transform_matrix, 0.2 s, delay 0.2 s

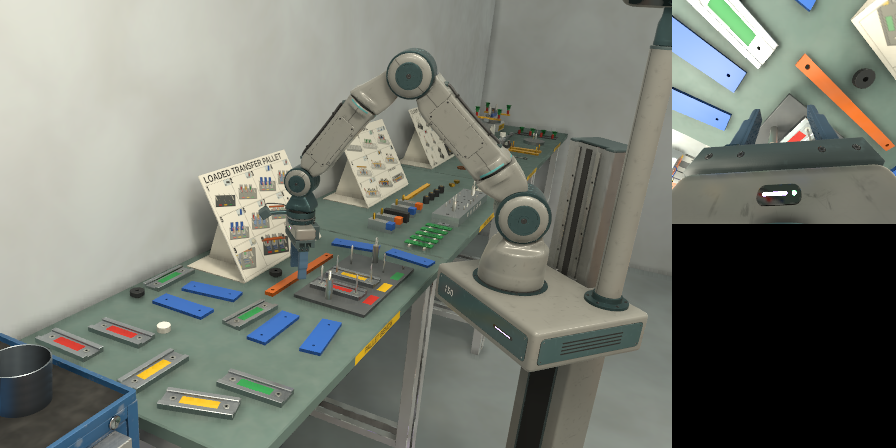R 458 -299 87, 0 0 -100, -10 -100 0, 66. Base. Camera 944 1000 691, -38 -86 -33, -92 39 7
matrix: 0.995 -0.099 -0.003 0.458 -0.099 -0.995 0.001 -0.299 -0.003 -0.001 -1.000 0.087; gripper: 0.066
base: 0.000 0.000 0.000

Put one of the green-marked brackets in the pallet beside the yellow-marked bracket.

matrix: 0.925 0.379 -0.003 0.560 0.379 -0.925 0.001 -0.256 -0.002 -0.002 -1.000 0.068; gripper: 0.069
